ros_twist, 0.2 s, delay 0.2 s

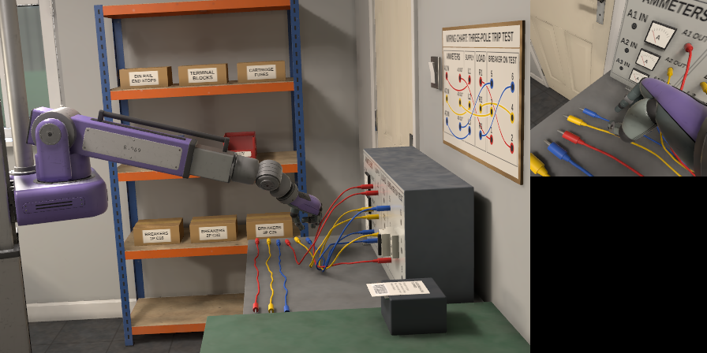R 703 -105 872, 11 38 -92, 98 -18 5, 5, tips 15 30 122, 15 65 123, 7 36 87, -8 32 78, -18 32 71. Base. Camera -71 -1974 1391, 32 93 -18, 94 -34 -5

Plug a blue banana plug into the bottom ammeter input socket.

twist: {linear: {x: 0.022, y: 0.032, z: -0.032}, angular: {x: 0.14, y: 0.04, z: -0.19}}
gripper: {position: 0.005}
thumb: {thumb_x: 0.000, thumb_y: 0.000, thumb_z: 0.000}
index: {index_x: 0.000, index_y: 0.000, index_z: 0.000}
middle: {middle_x: 0.000, middle_y: 0.000, middle_z: 0.000}
ring: {ring_x: 0.000, ring_y: 0.000, ring_z: 0.000}
little: {little_x: 0.000, little_y: 0.000, little_z: 0.000}
cmd_vel: {linear: {x: 0.000, y: 0.000}, angular: {z: 0.00}}
